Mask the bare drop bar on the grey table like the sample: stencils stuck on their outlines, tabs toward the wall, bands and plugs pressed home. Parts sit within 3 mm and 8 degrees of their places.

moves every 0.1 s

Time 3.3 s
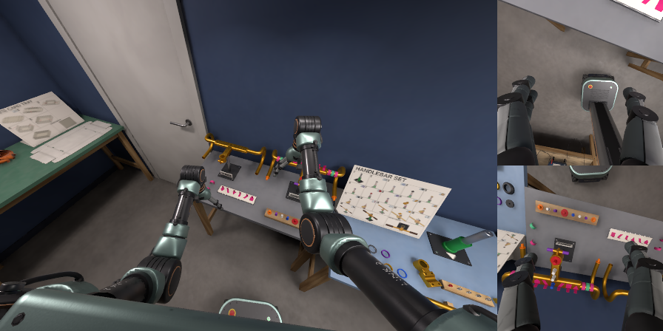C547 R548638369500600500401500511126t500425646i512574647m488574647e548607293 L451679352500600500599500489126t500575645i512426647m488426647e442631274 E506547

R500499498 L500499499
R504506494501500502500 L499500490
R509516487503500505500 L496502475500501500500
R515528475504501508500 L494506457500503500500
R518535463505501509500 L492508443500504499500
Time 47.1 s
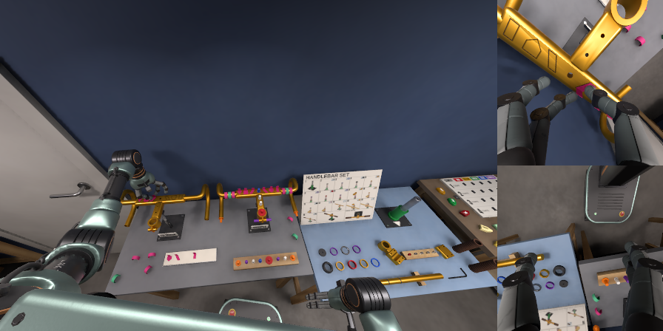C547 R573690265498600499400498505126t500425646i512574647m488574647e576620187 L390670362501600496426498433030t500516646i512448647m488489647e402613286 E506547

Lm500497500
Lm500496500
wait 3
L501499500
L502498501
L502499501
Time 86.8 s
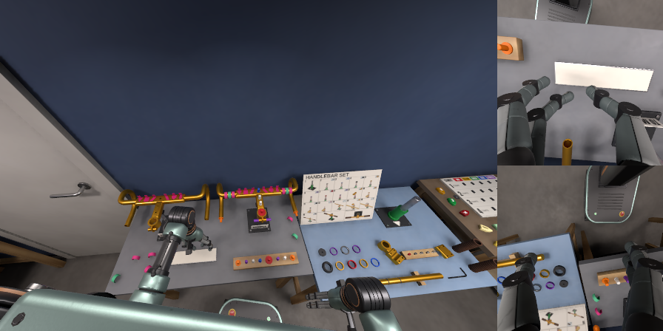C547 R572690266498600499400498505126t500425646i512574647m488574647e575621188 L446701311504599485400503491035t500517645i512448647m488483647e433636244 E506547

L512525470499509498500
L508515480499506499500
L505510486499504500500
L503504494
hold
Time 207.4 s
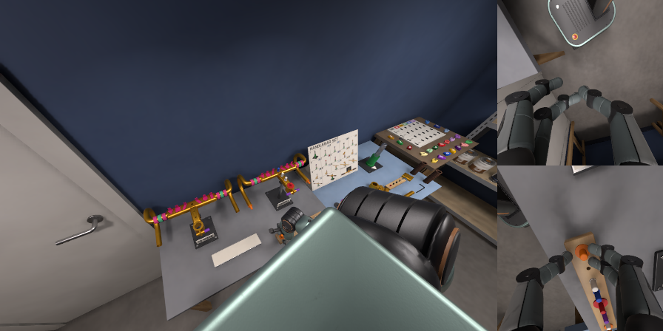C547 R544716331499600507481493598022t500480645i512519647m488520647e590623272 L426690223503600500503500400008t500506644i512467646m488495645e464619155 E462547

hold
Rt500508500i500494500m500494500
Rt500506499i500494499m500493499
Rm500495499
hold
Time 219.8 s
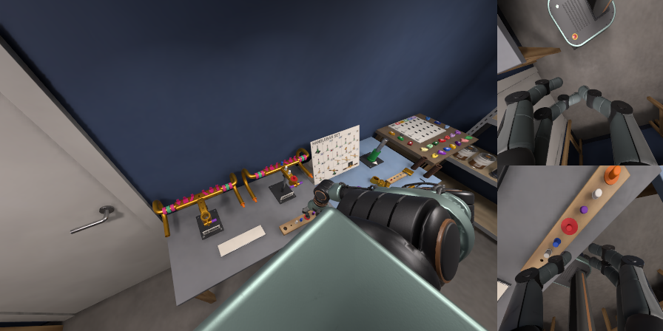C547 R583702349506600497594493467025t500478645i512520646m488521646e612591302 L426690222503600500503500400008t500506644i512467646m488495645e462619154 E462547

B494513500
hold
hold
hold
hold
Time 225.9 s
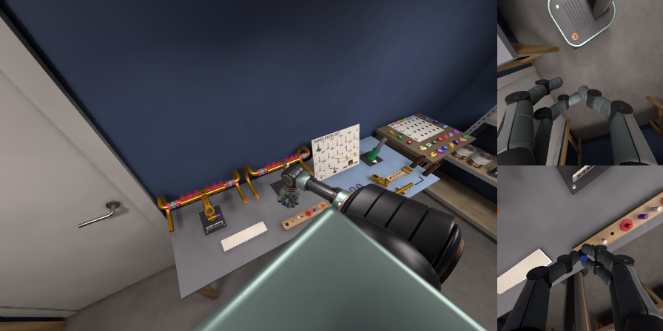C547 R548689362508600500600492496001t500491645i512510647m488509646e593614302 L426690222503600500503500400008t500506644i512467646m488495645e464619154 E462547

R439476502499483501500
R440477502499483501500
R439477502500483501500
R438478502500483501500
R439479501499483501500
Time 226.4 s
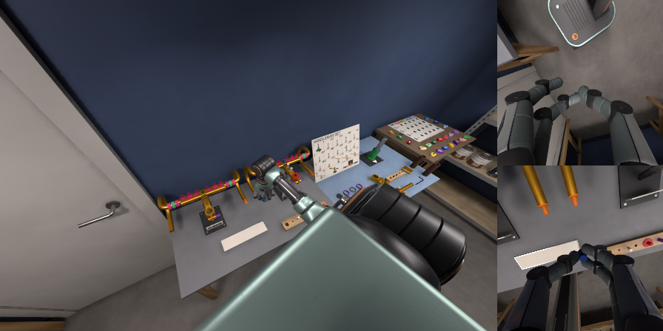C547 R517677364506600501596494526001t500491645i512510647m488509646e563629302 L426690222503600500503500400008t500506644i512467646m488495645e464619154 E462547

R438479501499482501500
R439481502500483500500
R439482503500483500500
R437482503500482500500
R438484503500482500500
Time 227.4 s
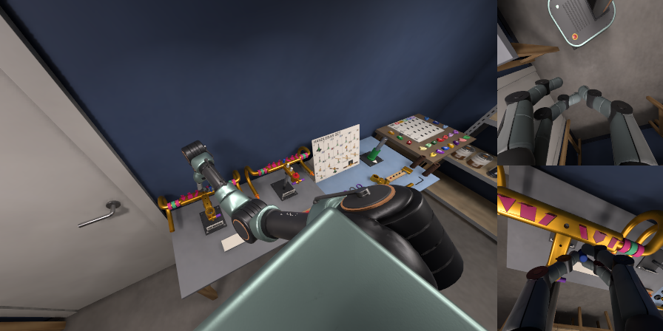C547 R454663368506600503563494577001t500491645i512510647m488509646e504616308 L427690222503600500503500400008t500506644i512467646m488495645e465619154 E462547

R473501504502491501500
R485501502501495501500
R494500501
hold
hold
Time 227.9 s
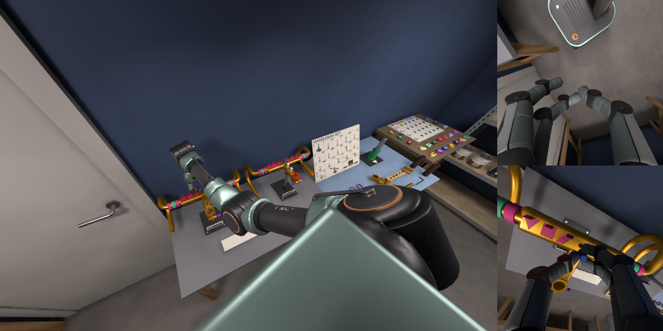C547 R445664370505600505556493582001t500491645i512510647m488509646e498610310 L427690222503600500503500400008t500506644i512467646m488495645e464619154 E462547

hold
hold
hold
R503499500
hold
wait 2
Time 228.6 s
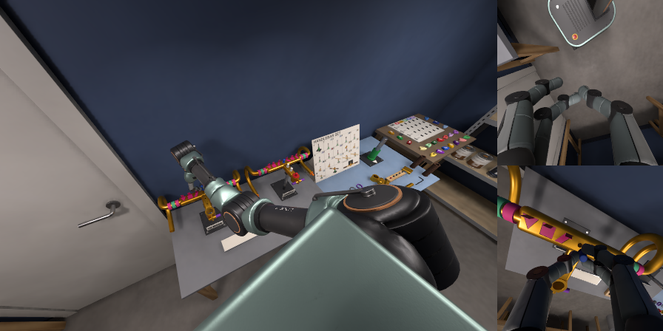C547 R445664370505600506557493582001t500491645i512510647m488509646e499611310 L427690222503600500503500400008t500506644i512467646m488495645e464619154 E462547

R501501499501499504500
R500503499503499506500
R501504499503500506500
R501504499502500505500
R501505499501500503500
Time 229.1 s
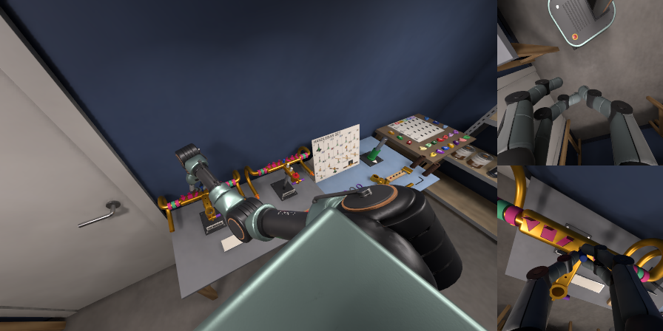C547 R445666370496600509556495582001t500491645i512510647m488509646e501615307 L427690222503600500503500400008t500506644i512467646m488495645e464619154 E462547

R501506499
R500506500
R501506499
R501506499
R501506499
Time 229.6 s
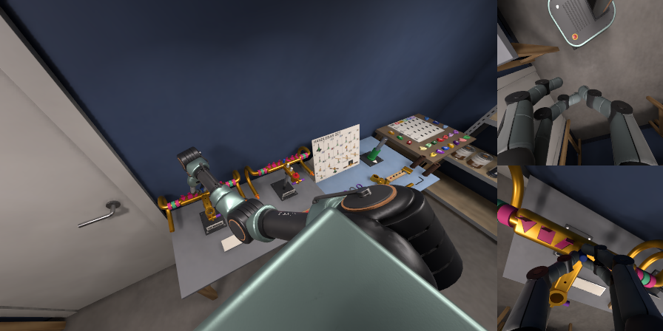C547 R445670370496599509557495582001t500491645i512510647m488509646e502616307 L427690222503600500503500400008t500506644i512467646m488495645e464619154 E462547

hold
R501501500
R501500500
hold
hold
Rt500499500m500500501
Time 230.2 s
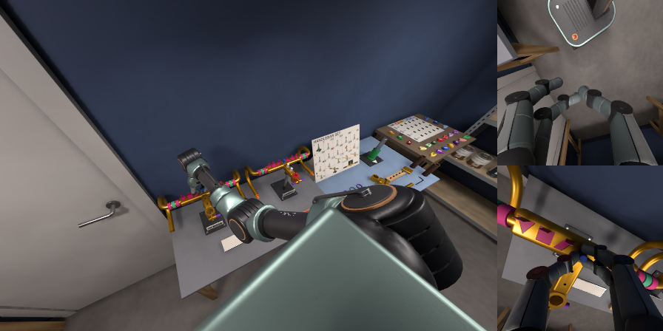C547 R445671370496599509557495582001t500491645i512510647m488509646e502616307 L427690222503600500503500400008t500506644i512467646m488495645e464619154 E462547

R501501499t500499500m500499500
Rt500499500i500502500m500501500
R501502499t500498500i500503500m500503500
Rt500496500i500505500m500505500
Rt500492500i500507500m500509501
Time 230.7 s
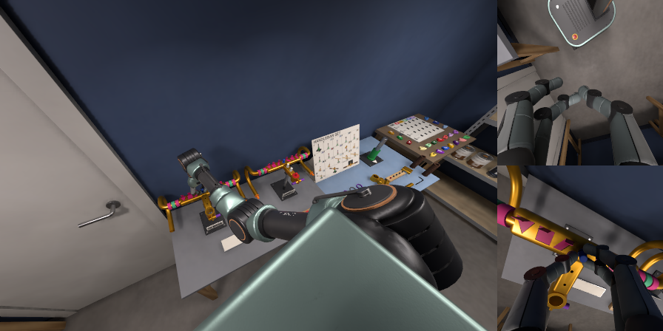C547 R445671370496599509557495582007t500487645i512513646m488511645e502616307 L427690222503600500503500400008t500506644i512467646m488495645e464619154 E462547

R501494500i500505500m500511501
R501487500m500507501
R503484500497501499500m500502500
R505486499494502498500m500499500
R506490501493503497500
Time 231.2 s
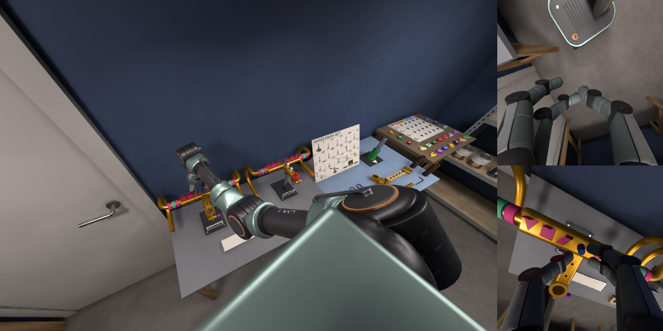C547 R446666370498600504558498581019t500482645i512517647m488518646e502614309 L427690222503600500503500400008t500506644i512467646m488495645e464619154 E462547

R506495501494502497500
hold
hold
hold
hold
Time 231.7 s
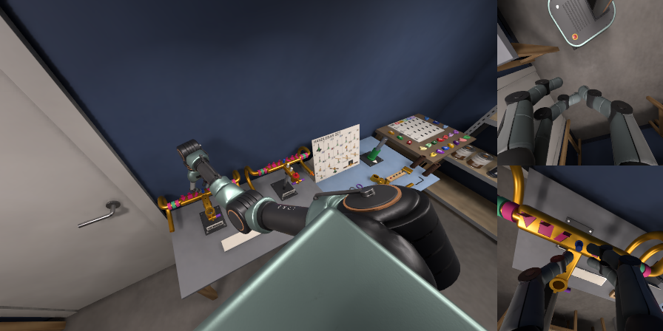C547 R447665370500600500559500581019t500481645i512517647m488518646e501612312 L427690222503600500503500400008t500506644i512467646m488495645e464619154 E462547

hold
hold
R500500499
hold
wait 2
Rt500510499i500492499m500502500
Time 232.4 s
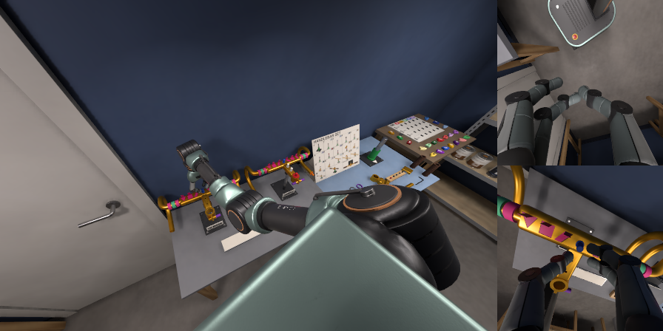C547 R447665370500600500559500581018t500482645i512517647m488518646e501612312 L427690222503600500503500400008t500506644i512467646m488495645e464619154 E462547

hold
Rt500510499i500492499
Rt500506499i500492498
hold
hold
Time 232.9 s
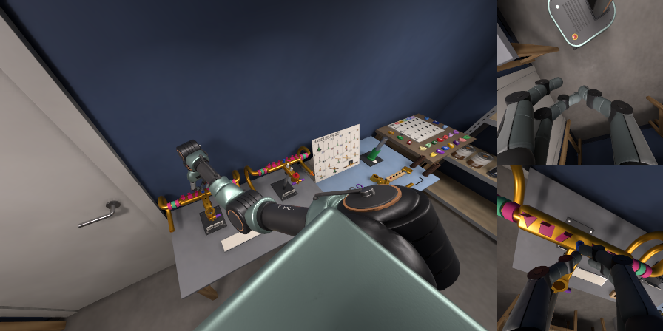C547 R447665370500600500559500581001t500494644i512505644m488520646e501612312 L427690222503600500503500400008t500506644i512467646m488495645e464619154 E462547

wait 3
R501500499
R501502499
R501504499
R501506499
R501507499
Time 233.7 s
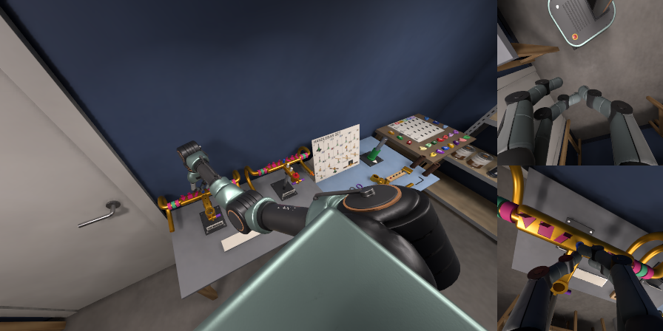C547 R447667370500600500559500581001t500494644i512504644m488520646e501612312 L427690222503600500503500400008t500506644i512467646m488495645e464619154 E462547

R501511499i500499501
R501515499t500501499i500500502
R502518499t500502499i500500503
R502518498i500501504
Rt500504500i500500504
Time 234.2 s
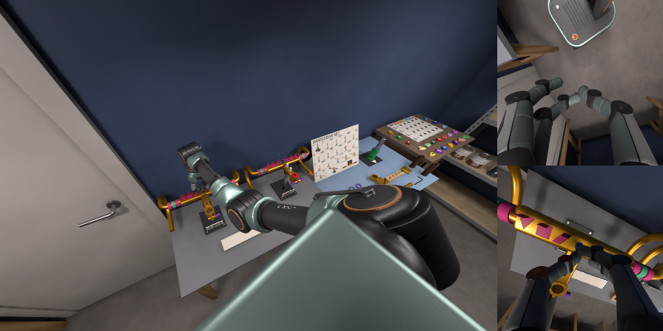C547 R446667372499600502559499581001t500493644i512503643m488520646e500612314 L426691223502600500503500400008t500506644i512467646m488495645e463619156 E462547

hold
R500518498t500506500i500501505
R500516498t500502499i500501501
R501504499499500499500t500500499i500500501
R505491499500501500500t500499499i500500499m500501500
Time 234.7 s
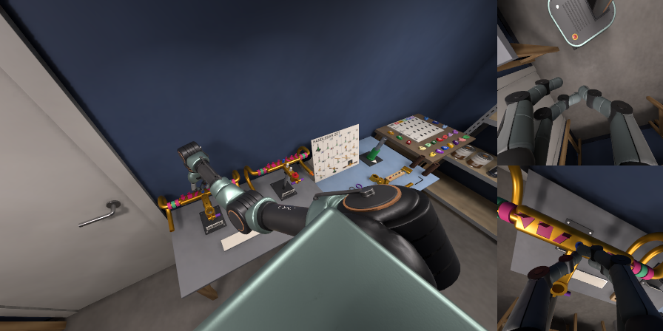C547 R447667371499600502559499580001t500494644i512504644m488520646e501612312 L426690223503600500503500400008t500506644i512467646m488495645e464619155 E462547

R524483498499507500500t500497500i500502500m500503500
R545480495499514500500t500488501i500511501m500508500
R561494492499518500500t500488501i500513502m500505500
R567508491499519500500t500490501i500512502m500501500
R565519493499519499500m500497500
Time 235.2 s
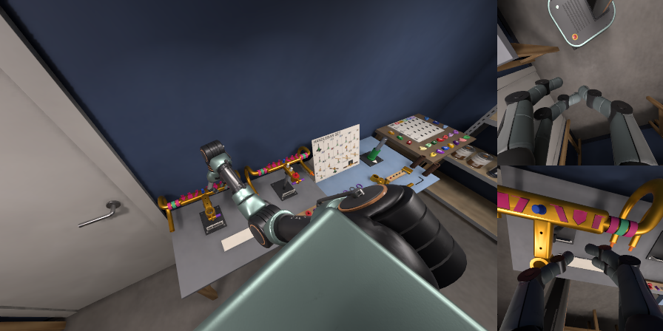C547 R472664368499600501578500562022t500481645i512516646m488525646e516624307 L427690222503600500503500400008t500506644i512467646m488495645e464619154 E462547

R563523495499519499500i500504501m500495500
R560525495500519499500t500499500m500495500
R561526493500519499500m500497500
R560525492500518499500i500501500
R561524492500517498500
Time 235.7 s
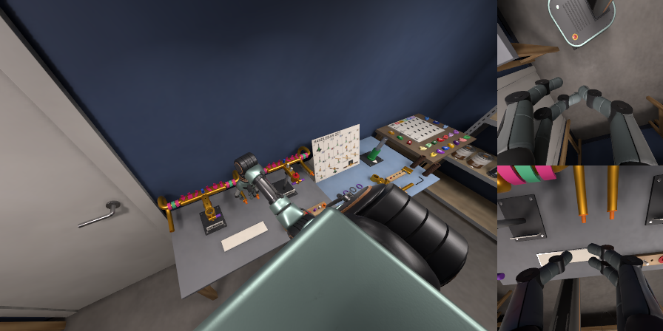C547 R503678364501600501594499533023t500480645i512519646m488520646e547632302 L427690222503600500503500400008t500506644i512467646m488495645e464619154 E462547

R562526492500518498500
R560526493500518498500
R560526493500517499500
R561527493500517498500
R559526493500517498500
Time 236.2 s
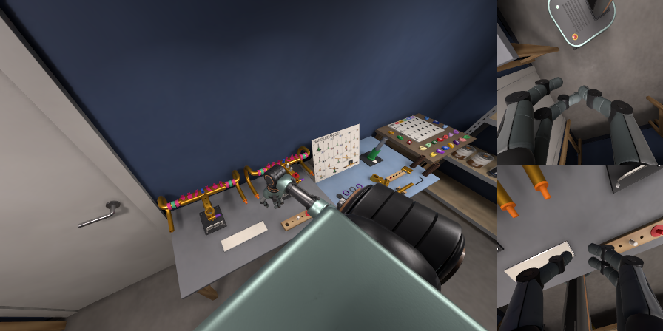C547 R534691361504600500600496503023t500479645i512519646m488520646e578625299 L426690222503600500503500400008t500506644i512467646m488495645e464619154 E462547

R561526493500518498500
R559525493500518499500
R558525494500518499500
R551522495500515499500
R540517496500512499500
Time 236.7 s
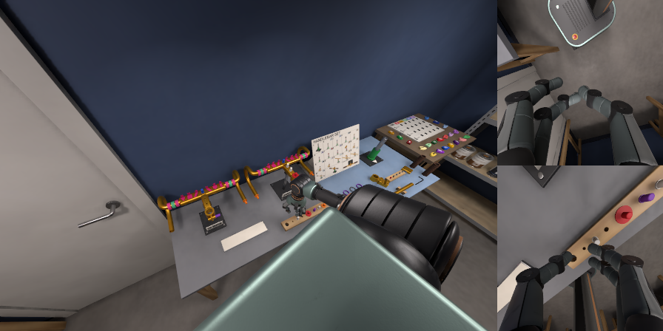C547 R562704358506600498596494473023t500479645i512519646m488520646e597613299 L426690222503600500503500400008t500506644i512467646m488495645e463619154 E462547

R527512497500508499500
R516506498500505499500
R507502499
R503500499
hold
hold
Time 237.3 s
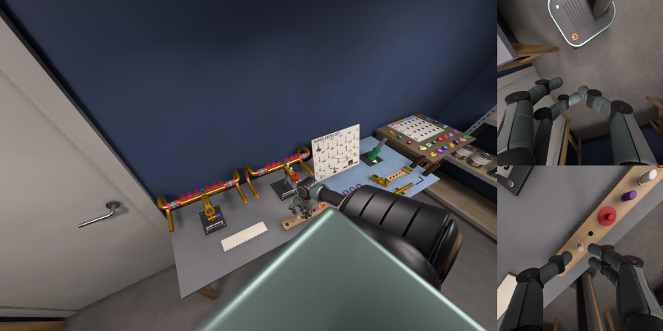C547 R568707357507600498594493467023t500479645i512519646m488520646e600610298 L426690222503600500503500400008t500506644i512467646m488495645e464619154 E462547

hold
hold
R498499500
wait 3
R499506498
R498513498
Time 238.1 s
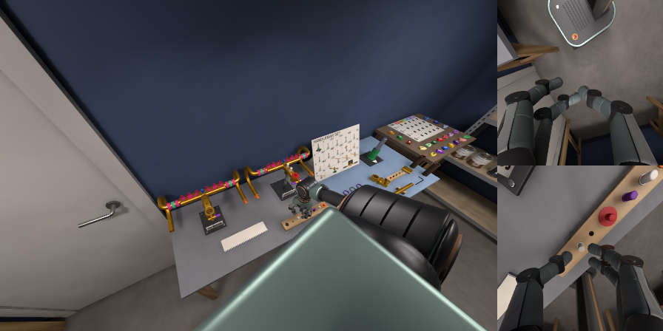C547 R568708357507600498594493467023t500479645i512519646m488520646e599611298 L426690222503600500503500400008t500506644i512467646m488495645e464619154 E462547

R498518498
R499517499
R500513499
R500509499
hold
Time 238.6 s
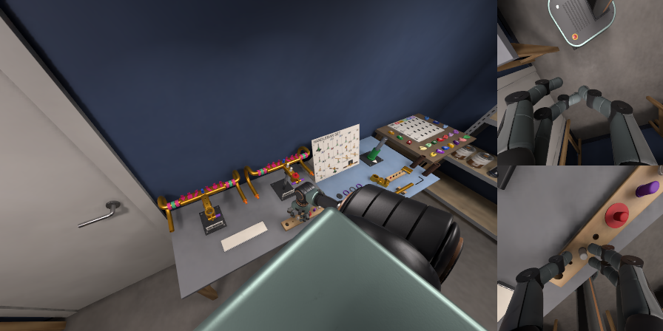C547 R568715357507600497594493467023t500479645i512519646m488520646e593617296 L426690222503600500503500400008t500506644i512467646m488495645e464619154 E462547

hold
hold
R500500499t500507501i500495501m500495501
hold
Rt500508501i500494501m500494501
Rt500507499i500493499m500493499
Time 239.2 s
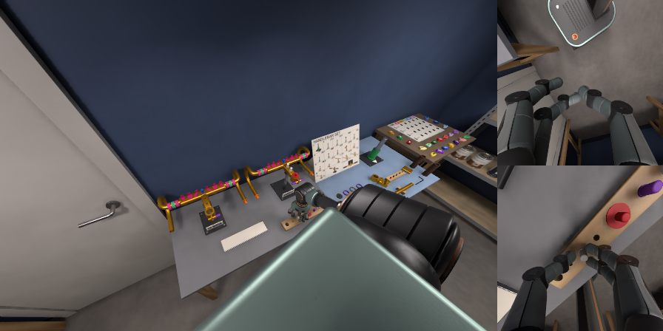C547 R568716357507600498594493467012t500486646i512515647m488516647e593617296 L426690222503600500503500400008t500506644i512467646m488495645e464619154 E462547

Rt500505499m500494499
hold
hold
Ri500499500m500498500
Rt500502500m500497500
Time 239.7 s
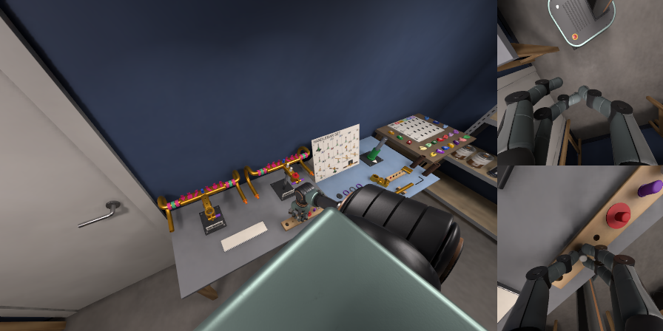C547 R568716357507600498594493467003t500490646i512510647m488511647e593617296 L426690222503600500503500400008t500506644i512467646m488495645e464619154 E462547

Rt500503499
Rm500496499
Rt500504499i500498500
R500498499i500497500m500497498
R500494499i500496499
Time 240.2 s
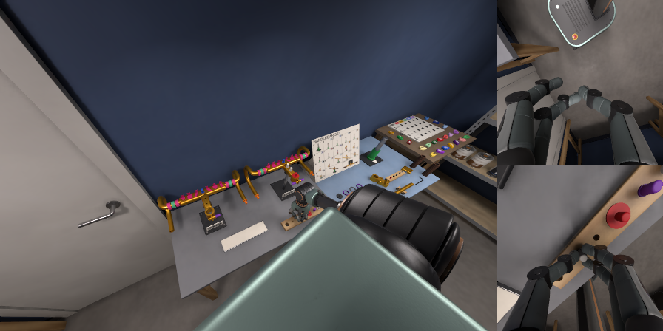C547 R568716357507600498594493467001t500491646i512510647m488509647e593617296 L426690222503600500503500400008t500506644i512467646m488495645e464619154 E462547

R500490499t500503498i500496499m500498498
R499487500
R497483501
R483472501499501499500
R467461502499502497500
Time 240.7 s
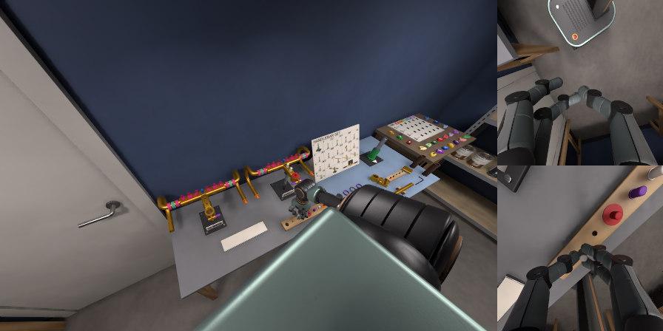C547 R565708357507600497594492467001t500491645i512509647m488509646e597613298 L426690222503600500503500400008t500506644i512467646m488495645e463619155 E462547

R451460504499503496500
R444467505498503496500
R439474506498504497500
R437477507498504497500
R438480507499505497500
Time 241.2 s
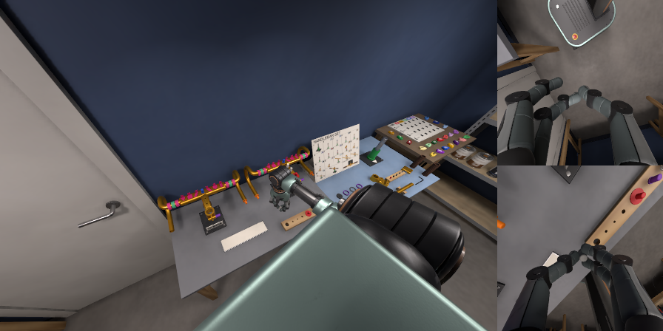C547 R538692360513599494591486461001t500491645i512509647m488509646e578625301 L426690222503600500503500400008t500506644i512467646m488495645e464619154 E462547

R438481507499505497500
R439482506499505498500
R438482506499505498500
R439482506499505498500
R437481505499505498500
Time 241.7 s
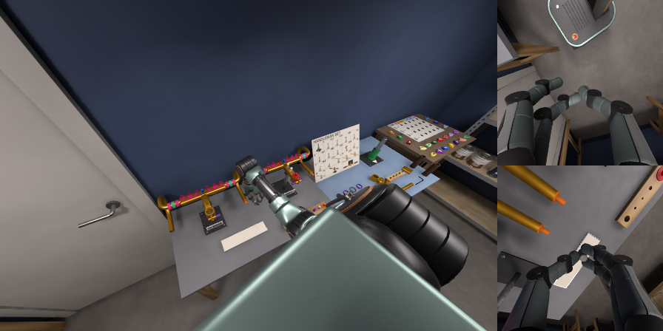C547 R506683364516598491587481454001t500491645i512509647m488509646e543631305 L426690222503600500503500400008t500506644i512467646m488495645e464619154 E462547

R439481504500505499500
R440480503500504500500
R441478501501504501500
R441477498502503503500
R441478496503503504500
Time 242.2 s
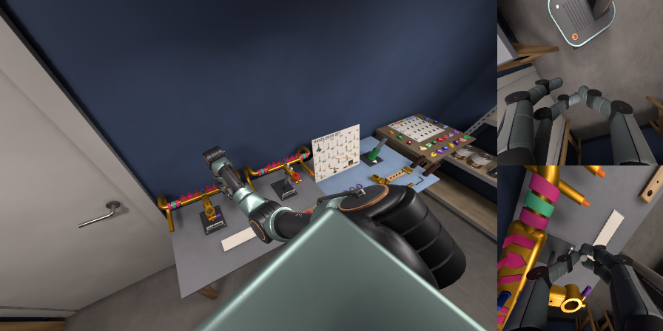C547 R474672365515598490583482447001t500491645i512509647m488509646e515622309 L427690222503600500503500400008t500506644i512467646m488495645e464619154 E462547

R443479495504503505500
R449481494504502506500
R460486494504501505500
R473491495503501504500
R484494497502501503500
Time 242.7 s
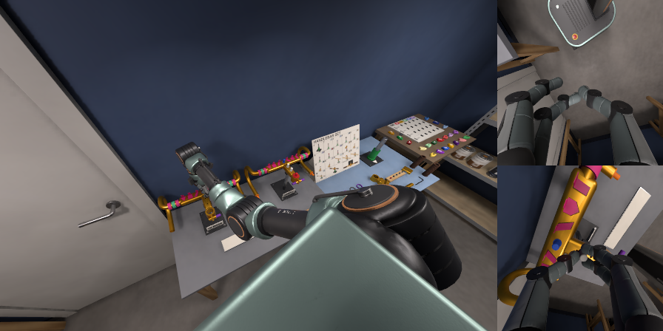C547 R451665363508600496582491444001t500491645i512509647m488509646e501614308 L427690222503600500503500400008t500506644i512467646m488495645e465619154 E462547

R493497498
hold
hold
R502499500
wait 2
R502499500
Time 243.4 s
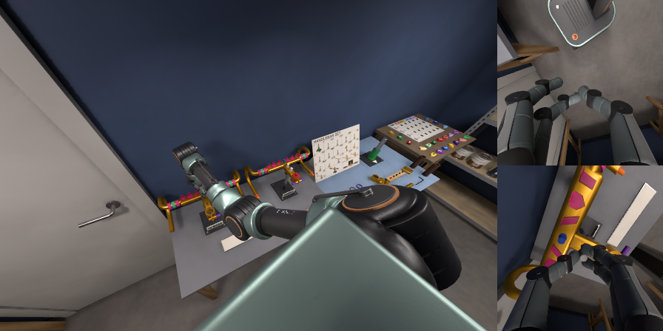C547 R448664363506600496582493443001t500491645i512509647m488509646e500613308 L427690222503600500503500400008t500506644i512467646m488495645e464619154 E462547

R503499500
hold
hold
hold
R502500499
R502501499499500500500
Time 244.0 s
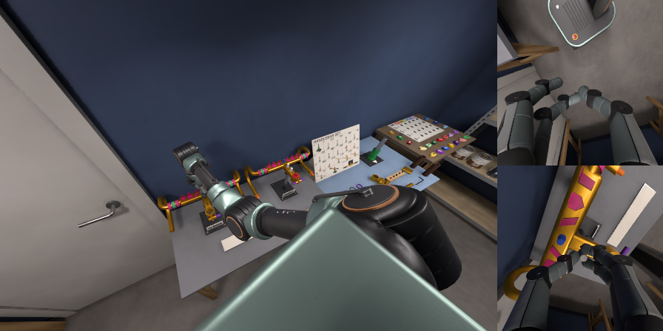C547 R449664363506600496582493443001t500491645i512509647m488509646e500614308 L427690222503600500503500400008t500506644i512467646m488495645e464619154 E462547

R502503499
R501504500499500500500
R501504499
hold
hold
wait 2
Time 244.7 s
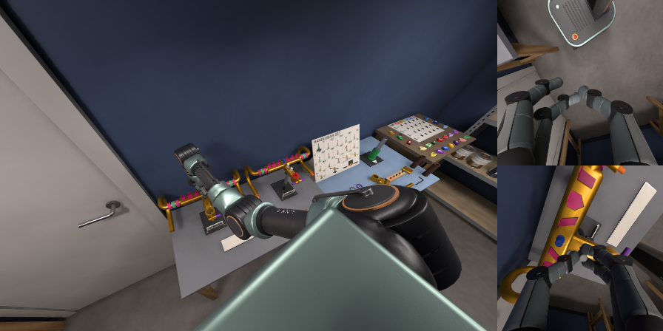C547 R449666363506600495582492443001t500491645i512509647m488509646e501613308 L427690222503600500503500400008t500506644i512467646m488495645e464619154 E462547

R500502499500500499500
R500504499500500498500
R500505500501500498500
R501506500
R501506499500500500500
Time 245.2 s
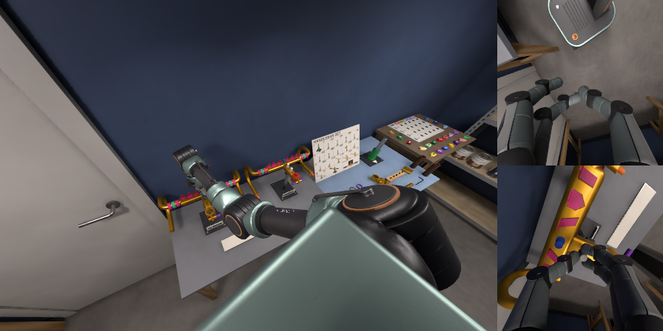C547 R449668363509600495582490443001t500491645i512509647m488509646e500613308 L427690222503600500503500400008t500506644i512467646m488495645e464619154 E462547

R502506499
hold
R501502500
hold
hold
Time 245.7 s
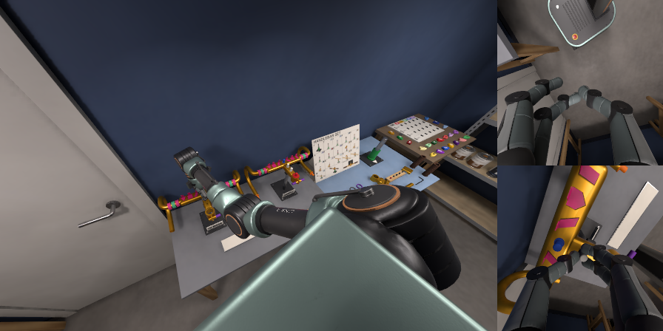C547 R449670363509600495582490443001t500491645i512509647m488509646e500613309 L427690222503600500503500400008t500506644i512467646m488495645e464619154 E462547

hold
Rt500499500i500500499m500500501
R502500499t500501500i500499500m500499500
R502501499t500499500i500502500m500501500
R501502499t500497500i500503500m500503499
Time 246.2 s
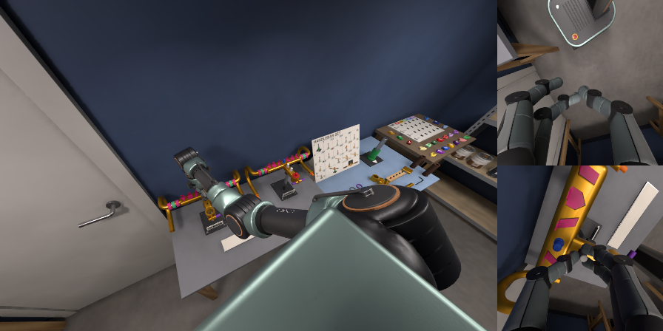C547 R449670363508600495582490443002t500491645i512510647m488510646e500613309 L427690222503600500503500400008t500506644i512467646m488495645e464619154 E462547

Rt500496500i500504500m500505500
R501499500t500492500i500509500m500509500
R501492500t500493500i500507500m500506501
R501486499499499500500i500504500m500503500
R501483497496493501500
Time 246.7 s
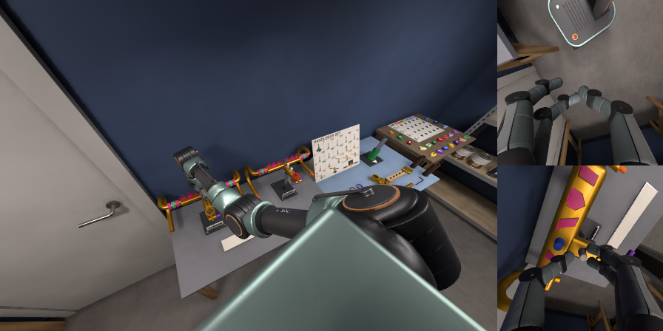C547 R449669362509599495582490444018t500482645i512518647m488518646e500613309 L427690222503600500503500400008t500506644i512467646m488495645e464619154 E462547

R502485496492486502500
R503491496491484502500
R503496497492487502500
R502498498495492502500
hold
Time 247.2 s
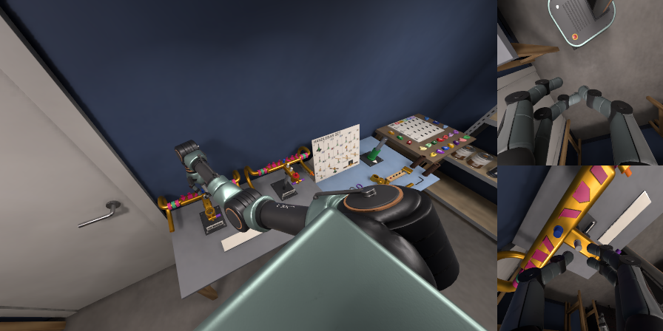C547 R449665361507598484592487464019t500481645i512518647m488517646e500610312 L427690222503600500503500400008t500506644i512467646m488495645e464619154 E462547

hold
hold
hold
Rt500510499i500492498m500502500
hold
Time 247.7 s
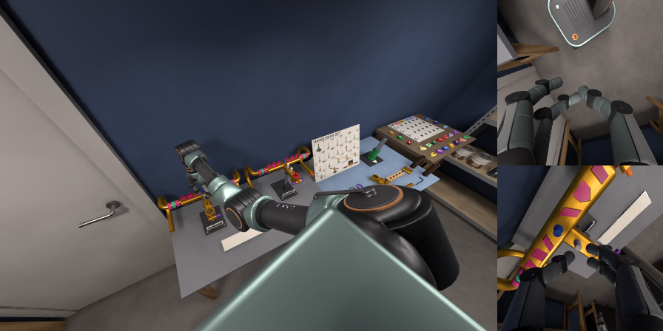C547 R449665361507598484593487465013t500486645i512514646m488518646e500610313 L427690222503600500503500400008t500506644i512467646m488495645e464619154 E462547

Rt500510499i500492499
R501499499t500506499i500492499
hold
hold
Ri500498499
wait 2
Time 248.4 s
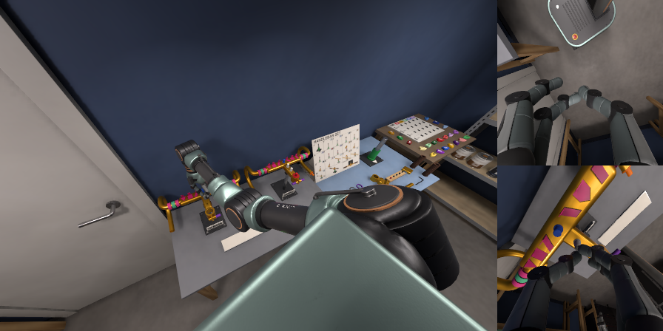C547 R449665361507598484593487464001t500494644i512505644m488519646e500610312 L427690222503600500503500400008t500506644i512467646m488495645e464619154 E462547

R500501499
R500503499
R501505499
R501506499
R502508499
